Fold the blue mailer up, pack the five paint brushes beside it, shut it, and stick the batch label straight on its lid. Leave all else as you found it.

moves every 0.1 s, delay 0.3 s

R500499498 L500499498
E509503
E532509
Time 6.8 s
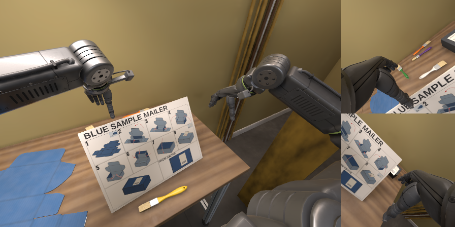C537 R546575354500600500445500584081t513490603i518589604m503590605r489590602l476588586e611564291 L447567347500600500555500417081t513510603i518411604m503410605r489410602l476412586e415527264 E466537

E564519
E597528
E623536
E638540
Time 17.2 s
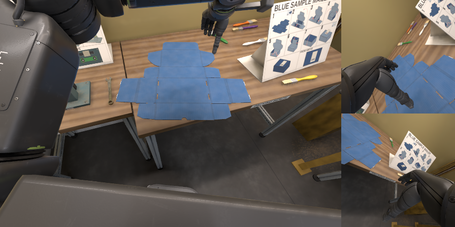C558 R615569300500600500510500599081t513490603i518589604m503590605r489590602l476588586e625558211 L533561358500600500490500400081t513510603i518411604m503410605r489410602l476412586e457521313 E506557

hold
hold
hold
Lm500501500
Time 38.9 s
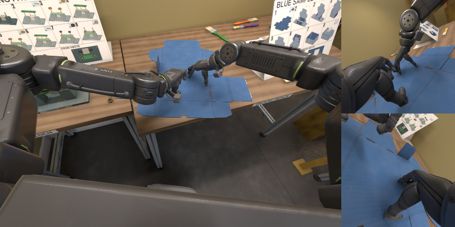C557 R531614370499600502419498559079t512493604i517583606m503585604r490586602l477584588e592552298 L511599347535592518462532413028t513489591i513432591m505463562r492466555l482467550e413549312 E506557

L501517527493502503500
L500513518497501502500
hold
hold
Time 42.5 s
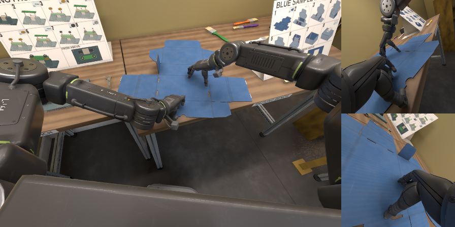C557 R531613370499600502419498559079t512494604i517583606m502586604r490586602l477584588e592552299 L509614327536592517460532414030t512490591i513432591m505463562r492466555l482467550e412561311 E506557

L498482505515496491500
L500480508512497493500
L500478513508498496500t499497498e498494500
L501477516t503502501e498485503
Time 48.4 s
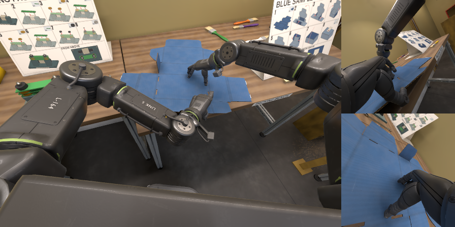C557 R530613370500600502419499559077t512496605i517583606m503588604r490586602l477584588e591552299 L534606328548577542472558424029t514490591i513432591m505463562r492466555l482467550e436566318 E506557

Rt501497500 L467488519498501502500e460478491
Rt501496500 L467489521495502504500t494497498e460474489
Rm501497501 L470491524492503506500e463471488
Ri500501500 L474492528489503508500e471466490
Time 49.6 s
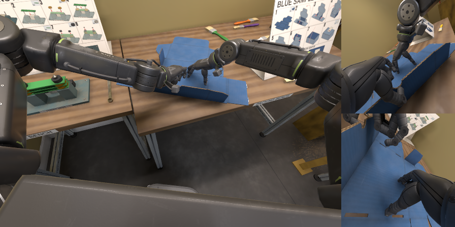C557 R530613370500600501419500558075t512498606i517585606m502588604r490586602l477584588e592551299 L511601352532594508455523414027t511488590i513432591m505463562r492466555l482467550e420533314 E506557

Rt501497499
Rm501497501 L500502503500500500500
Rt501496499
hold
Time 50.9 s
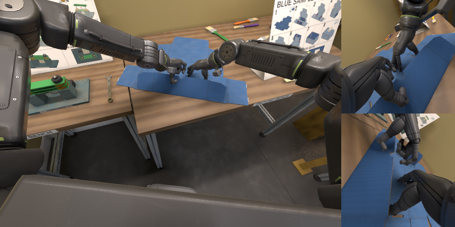C557 R530613370501600501419500558076t512498605i517586605m502588604r490586602l477584588e592551299 L509606365527596495440513421030t515491591i513432591m505463562r492466555l482467550e433525315 E506557

Lt494496499
Lt494496498
L499497497t493495498
L498488488e476505496
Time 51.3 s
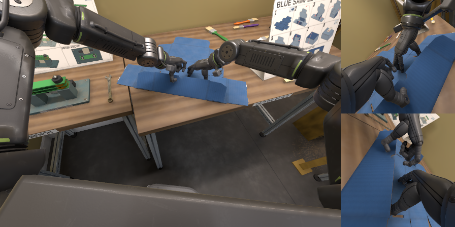C557 R531613370501600501419500558076t511498605i517585605m502588604r490586602l477584588e591551299 L509605367527596495439514422031t515491591i513432591m505463562r492466555l482467550e434524315 E506557

L496483477t494496498e463510493
L494482468e456515491
L492486462t499500499e459517490
L492492460t500501500
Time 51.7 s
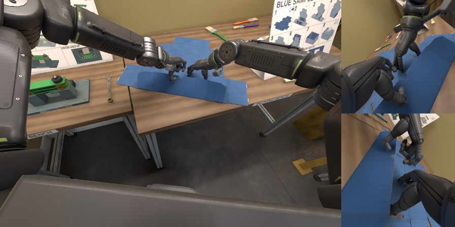C557 R530613370501600501419500558076t512498605i517585605m502587604r490586602l477584588e591551299 L509603364527596495439513422027t510487590i513432591m505463562r492466555l482467550e427526314 E506557

L493493461t502502500
L493489462
R502506496 L483485469499500503500t504507504i500494504
R501496494499498500500 L465485479498499508500t503512510i500489511
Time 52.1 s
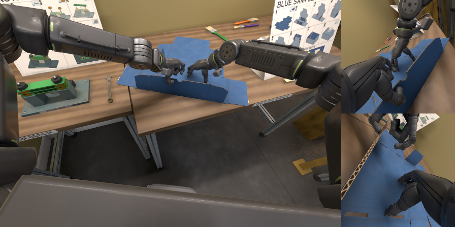C557 R531613370501600501419500558076t512498605i517585605m502587604r490586602l477584588e592551299 L506599351527596496439514422026t509486589i513432591m505463562r492466555l482467550e414531310 E506557

R492490485500492500500 L448488488497498512500t502514513i500488513e468482472
R476488471500483500500m502497501 L439488491496498514500t499509510e462492468
R463490460500476500500t500498500i500501500 L435489491496498515500t502504505i500497503e461501467
R459495456500472500500 L434489491496499515500t501501502i500500501e464505467
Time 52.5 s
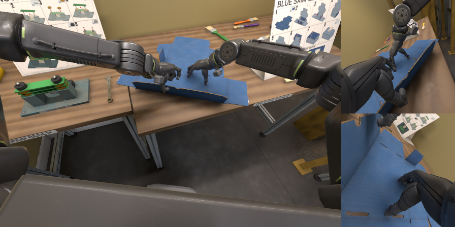C558 R530613369501600501419500558078t512496605i517585605m502588604r490586602l477584588e592551298 L500595342524597496439512421035t512492594i513426596m505463562r492466555l482467550e407528305 E506557

R466500463500477500500 L435490492496498516500t500501501e466510468
R479506475499486501500 L436490493496498516500
R490511486 L448492494496498514500
R497514492 L468494495
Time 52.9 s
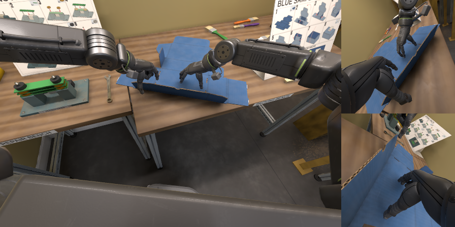C558 R519610356501600501406500533080t513493604i517586605m504585605r489586602l477584588e592550298 L475590340506600492441498419048t514502604i513418605m505463562r492466555l482467550e391528290 E506557

R500512495500499500500 L487497497
R501509496
hold
Ri500499500
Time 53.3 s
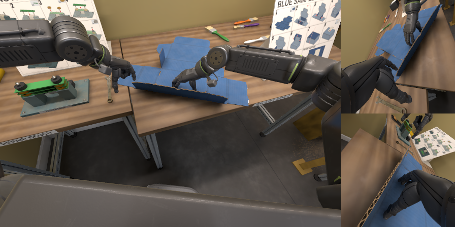C558 R515613351500600501403500525080t513493604i517586605m503585605r489586602l477584588e591553298 L458588338493599489444487418049t512503605i513419605m505463562r492466555l482467550e385531283 E506557

Rm501500502
Ri501499500m502500502
hold
Rm502500502
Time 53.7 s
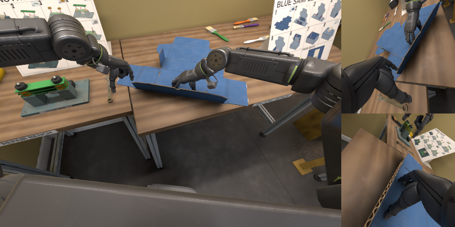C558 R515613351499600502403498525080t512493604i517586605m502586604r489586602l477584588e591553298 L458588338492599488444486418049t512503605i513419605m505463562r492466555l482467550e385531284 E506557

Rt501501500
Rm502500502 L499499500
hold
Rm503500502
hold
Rt501501501
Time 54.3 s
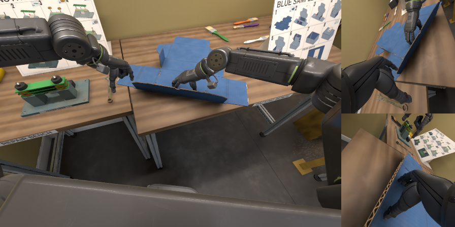C557 R515613351498600502403498525080t512493604i518585605m503586605r489586602l477584588e592553298 L457588338492599488444486418049t512503605i513419605m505463562r492466555l482467550e385531284 E506557

Rm503500502
hold
Rt501501500 Lt500501500i501499500m500500504r500500501
Rm503500502 Lt500503500i502496500m499499517r500502510l500501503
Lt500506499i504494499m498482535r498490534l501500521
Lt500506499i504494499m498454538r497463545l498480538
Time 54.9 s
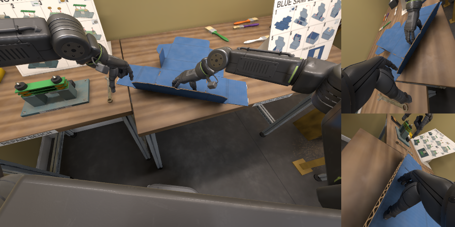C558 R515613352498600502403498525080t513493604i518585605m503586605r489586602l477584588e592553298 L457588338492599488444486418049t512503605i513419605m505463562r492466555l482467550e385531284 E506557

Lt500505499m499454525r497448536l493451533
Rt501502500 Lm500467508r499456514l493449516
Lm500483500r501477501l496465499
Lr501488498l500484495
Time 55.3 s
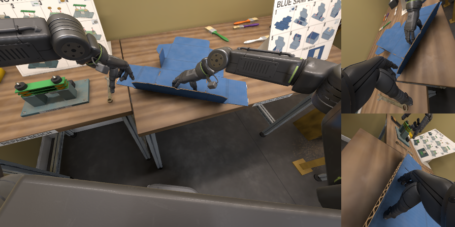C558 R515613352498600502403498525080t513493604i518585605m503586605r489586602l477584588e592553298 L457588338492599488444486418064t512508604i516414605m504448597r490459589l483467572e385531284 E506557

hold
Rt501503501 L500506500r500496499
Rt501504501 L501524500
L502539504e504518512
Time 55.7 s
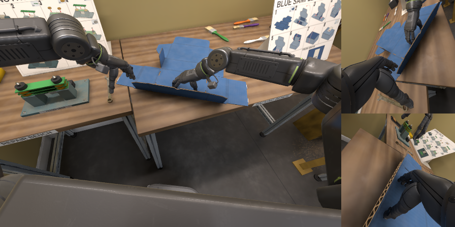C558 R515613352498600502403497525080t513493604i518585605m503586605r489586602l477584588e592553298 L457588338492599488444486418081t512510603i517411604m503412606r490414603l476415587e385531284 E506557

L506538514502498499500
Rm503499501 L511527525505495497500
L516518534507493496500
Rm503499501 L523511540508492495500m501498500
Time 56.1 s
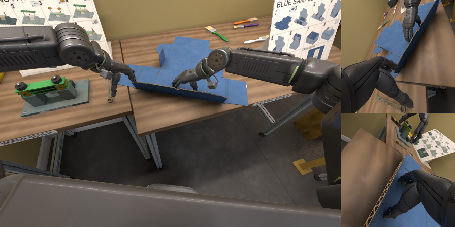C557 R515613352498600502403498525080t513493604i518585605m503586605r489586602l477584588e592553298 L458594339492599488444486418081t512511603i517411604m503410605r490410602l477414587e385533286 E506557

R500508498 L531504536507493495500m501498499
L538502526506495496500t500492501i500504501m500502499r500504500l500504502
Rt499503500 L543500511504497498500t500486501i500508500m500509499r500509500l500508504e530497527
L541500499t500486501i501511500m500513500r500512500l500510504e529495523
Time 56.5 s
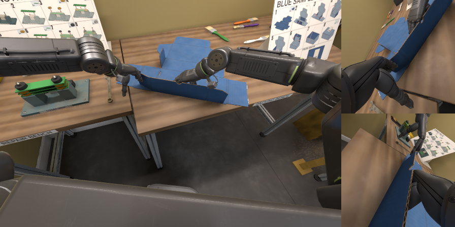C557 R515613352498600502403498526079t514494604i518585605m504586605r489586602l477584588e592553298 L463602349497600495449494414081t512511603i517411604m503412606r490410602l477414587e390536293 E506557

Rt498503500 L530499494t500495500i501509499m500512500r500512500l500505502e520497515
Rm501499501 L518500494t500496500i501504500m500506501r500505500l500503501
L510500496t500496500m500501500r500504500
L507500496t500498500m500502500r500501500
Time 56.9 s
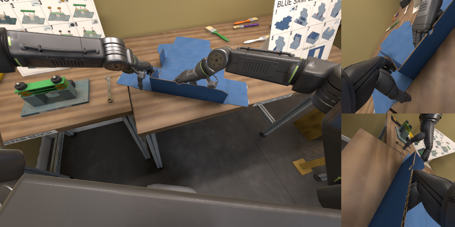C558 R515613351498600502403498525079t514494604i518585605m504586605r489586602l477584588e592553298 L476602355500600500454500411066t512499604i517422606m504419605r490418602l477422590e400536303 E506557

L507500497i500501500r500502500
Rt498503500m502499502 L507500497t500496500i500504500m500504500r500503500l500505500
L506500498t500491500i500509500m500508500r500509500l500510500
L505500498t500488500i501512500m500512500r500512500l500512500
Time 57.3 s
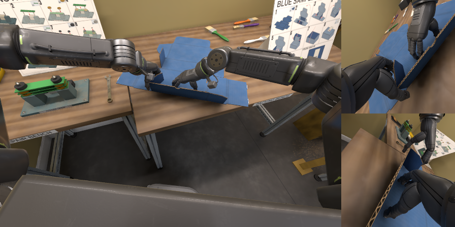C558 R515613351499600502403498525079t514495604i518585605m503586605r489586602l477584588e591553298 L482602353500600500454500411056t512495604i517426605m504425605r490425602l477424591e404535305 E506557

Rm501498502 L505500499t500501500i501512500m500512500r500512500l500512500
Rt498503501 L505500500i500512500m500512500r500512500
Rt498502501 L505500500t500498500i500501500m500499500r500504500l500502500
L505500500t502478496i500503499m500500499
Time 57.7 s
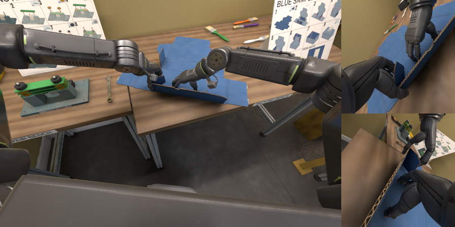C557 R515613351499600502403498525078t513495604i518585605m504586605r489586602l477584588e591553298 L484602353500600500454500411043t512489605i517433606m504433605r490433602l477434592e405536306 E506557

L505500500t503463490i500508497m500502498
L506500500t504464487i500516495m500507497
L506500501t502482494i500513496m500504499
L506499501t500496500i500511497m500506500r500505500l500505500
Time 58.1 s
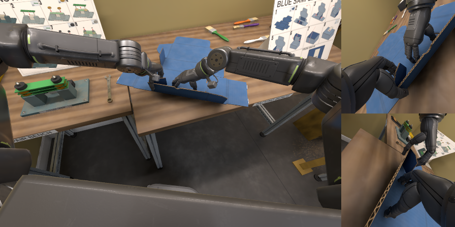C557 R515613351499600502403498525078t513495604i518585605m503586605r489586602l477584588e592553298 L485602353500600500454500411034t512486604i517439606m504439605r490442602l477440592e407536307 E506557

Rm502499501 L507499501t501494499i500510498r500507500l500507500
L508500500t502488495i499510497m500505499
L507500500t503483492m500503499
Rm502500501 L507500499t504478489i500509496m500503499
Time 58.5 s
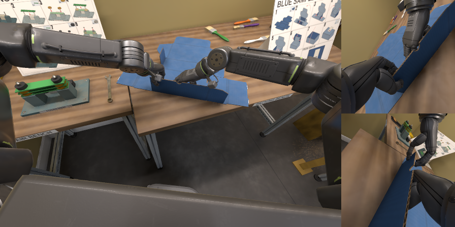C557 R515613352498600502403498525077t512495604i518585605m503585605r489586602l477584588e592553298 L487602353500600500454500411008t513468601i518449603m504445603r490442602l477440592e408536308 E506557

L508500499t505477488i500510496m500503499
L508500499t505474487i500514495m500506499r500503500l500503500
Rt500503500 Lr500505500l500505500
Rm502503501 L506500499t506474487i501516494m500504499
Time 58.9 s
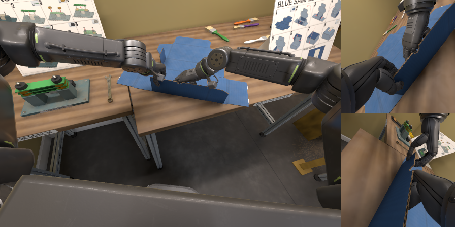C557 R515613352498600502403498525078t512495604i518585605m503584605r489586602l477584588e592553298 L489602353500600500454500411006t511469602i517451603m504451602r490448602l477446592e410536309 E506557

Lt507472486i501517493m500504499r500504500l500504500
L505500498t507471486r500503500l500503500
Rm502506502 L505501497
Rt501502500m501508502
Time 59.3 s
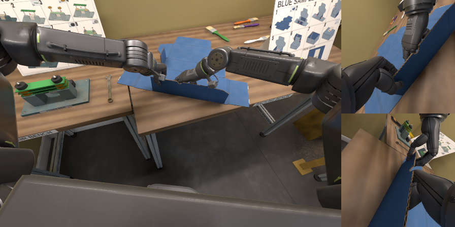C558 R515613352498600502403498525077t512495604i518585605m503583605r489586602l477584588e592553298 L489602353500600500454500411004t511469602i517452604m503455602r490452602l477451592e410536309 E506557

Rm501510501
Rm501511501 L505501497
Rm501512501
Rt501501501m500513501
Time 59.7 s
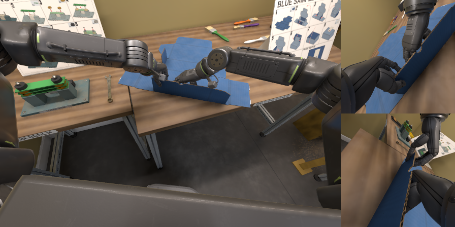C557 R515613351498600502403498525074t512496604i518585605m504580605r489586602l477584588e592553298 L489602353500600501455500411003t515470603i524452604m503458601r490455602l477453592e410536309 E506557

Rm500515500
Rm500516500 Lt502469483i493518491m500502499
Rt502500500m500517499
Rm500517499
Rm500517498 Lt506472485i500517492m501505497
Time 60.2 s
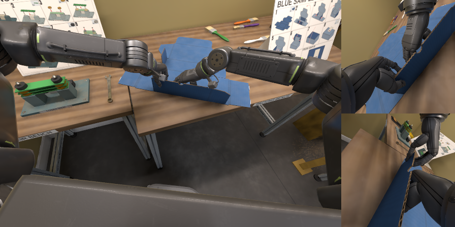C557 R515613351498600502403498525073t512497604i518585605m504580606r489586602l477584588e592553298 L489602353500600501455500411003t515470603i524452604m503458601r490455602l477453592e410536309 E506557

Rm500509498 Lt504484493i502510496m501503498
Rt503501500i499500500 L502501501t500499500i501501500m500501500
Rm499500500 Lt499501500i499499500m500499500r500499500l500499500
Ri499501500m500494501 Lt500501500i499498500m499498500r500498500l500498500
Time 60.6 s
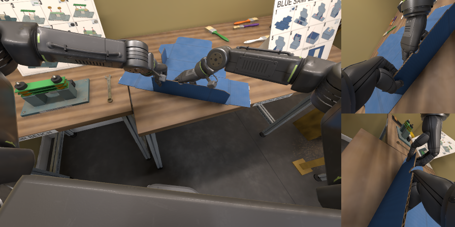C557 R515613351500600501403500525081t512496604i518585605m504597604r489586602l477584588e591553299 L490602352500600500454500411003t512469603i517451605m504455602r490455602l477453592e411536309 E506557

Rm500492501 L502501501t500500499i500497500m500497500r500497500l500497500
Rt504501500m500489502 Lt500501499i500497500m499497500r500496500l500496500
Rm500486502 L501500501t501507500i500492500m500491501r500490500l500489500
Rm500485502 L500500501t501508501i501491500m500491502
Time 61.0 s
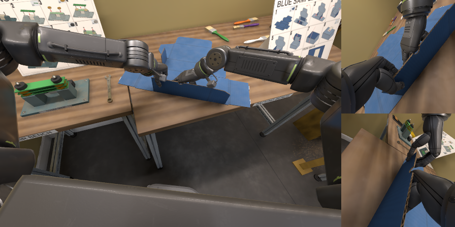C558 R514613351501600501403500524081t512496604i517586605m503597604r489586602l477584588e591553299 L490602353500600500454500411009t511473603i515449605m503454602r490453602l477452592e410536309 E506557

Rm500484502 L499500502t501508501i501491500m500491502r500492500l500492500
Rt504501501m500484501 L497499503t501511501i502487500m500489502r500491500l500490500
Rt504502501m500484501 L494498504t501513500i503485500m500488501r500490500l500489500
Rm500485501 L493497504t501512500i502489500r500490500
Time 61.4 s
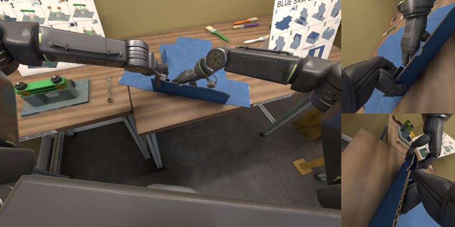C558 R514613351500600501403500524081t512496604i517586605m503592604r489586602l477584588e591553299 L490602353500600500454500411025t512480604i516440605m503445604r490444602l477442592e411536309 E506557

Ri501500500m500487502 L493497504t500505500i500499500r500494500e496496497
Rt505502500 L493497504t499498500i499504500
L491497504t499501500i499499500m500494500r500493500l500494500
L488495505t499502500
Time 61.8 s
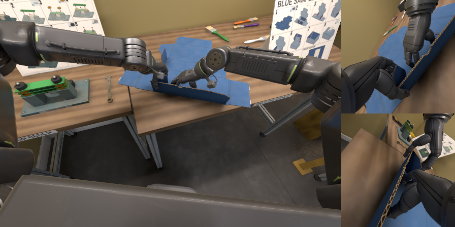C558 R514613351500600501403499524078t512495604i517586605m503586604r489586602l477584588e591553299 L488602354500600500454500411052t514494604i518426605m503433605r490433602l476431592e409535308 E506557

Rm500488503 L485492506t499503500
L482487507t499502500
Rt503502501 L481479507
L484467506t500499500
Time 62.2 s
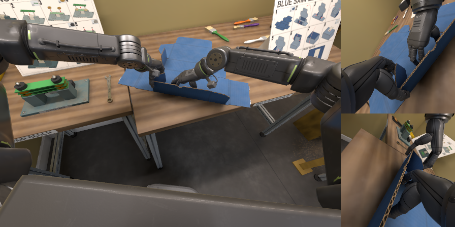C558 R514613351499600502403499524078t514495604i518586605m503586604r489586602l477584588e591553298 L484600356500600500454500411057t513496604i517425605m503427605r490426602l476425592e406534306 E506557

R503499499499502498500 L493465503500506500500t500504500i500496500m501495500r500495500l500495498
R506481501499504498500t501502500e501484500 L505475501500518500500t500506500i500494500m501492500r500493500l500494497e499490496
R510459502499510498500t500501500e507470496 L516488499500528501500e502493500
R515438500499519499500t497497500m500502500e514455489 L522495497500535500500e509504508
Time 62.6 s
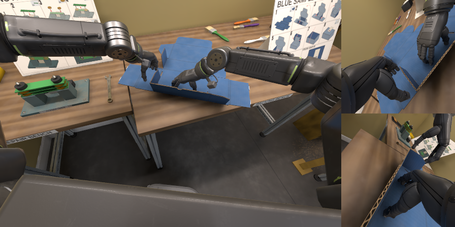C558 R514613351499600502403498525077t515496604i518586605m503585606r489586602l477584588e592553298 L478591358500600500452500412059t512496604i517424605m503426605r490425602l476424591e402531302 E506557

R521436491499527499500t497500500i500496500m500505498r500496500l500498501 L522497496500536500500
R528447479498532499500m500506498 L522498496500537500500
R535465467497535498500 L522499496501537499500
R540483456496537497500 L523500496500538499500
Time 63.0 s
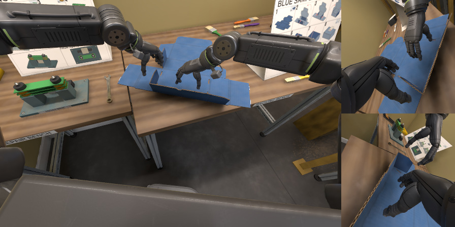C558 R519596351500600501410500543074t514495604i518585606m503578607r490585602l477584588e596540294 L484588357500600499424499435070t512502604i517419605m504419605r490419602l477422590e404531303 E506557

R543494450495538497500m500501500 L526502496500538499500
R543500447494539497500e530487459 L530504495500538500500
R543501447494539496500 L534510494501536499500
R542502448494538496500 L533519493501531499500
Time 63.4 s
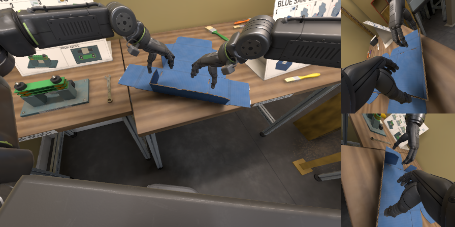C558 R532587338502600496436504577072t513497604i518582605m503581605r490582602l477581589e608529281 L492587357500600499403500475071t512502604i517419605m504419605r490419602l477422590e410538309 E506557

R535501457495532496500 L527533494501524499500e533523514
R522501473496521497500 L516551496500514500500e523527508
L506557497e513528504
L500550497
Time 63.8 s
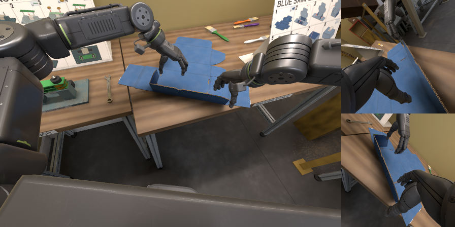C558 R544588322502599490471510595072t513497604i518582605m503582605r490582602l477581589e615527270 L502592355500600500401500510071t512502604i517419605m504419605r490419602l477422590e419544314 E506557

R499500499 L497536496
L498525495
L499517495
hold
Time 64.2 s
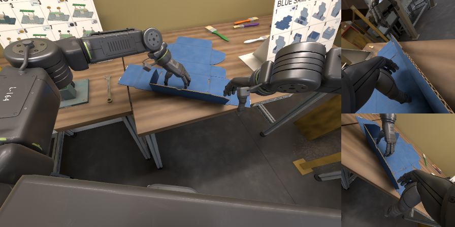C558 R548588317502599487484513598072t513497604i518582605m503582605r490582602l477581589e618528265 L505609354500600499402500519071t512502604i517419605m504419605r490419602l477422590e425552316 E506557

hold
Lt502498501m501499502
hold
Lt503498501i501500501m501498502
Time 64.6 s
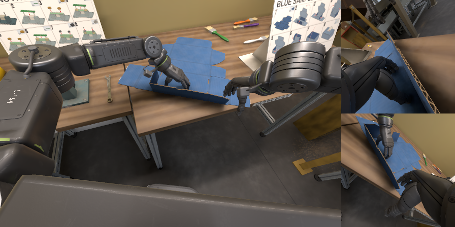C557 R548588318503599487484513598072t513497604i518582605m503582605r490582602l477581589e617528266 L505613354501600500402501519071t511503604i517419605m503420604r490419602l477422590e425556317 E506557

Lt503497500m501498502
hold
Lm501497502
R499500501 L498509498t503497501i500501500
Lt504496501
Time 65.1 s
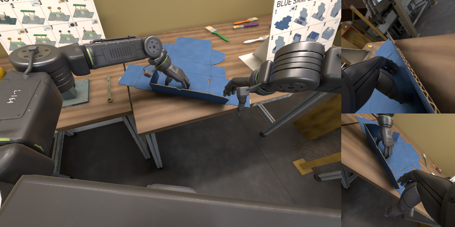C557 R548588318503599487484513598072t513497604i518582605m503582605r490582602l477581589e618528266 L505613354501600500402501519071t511503604i518419606m503420604r490419602l477421590e425556317 E506557

Li499501499m501497502
Lt504496501
hold
Li500499500m502497502
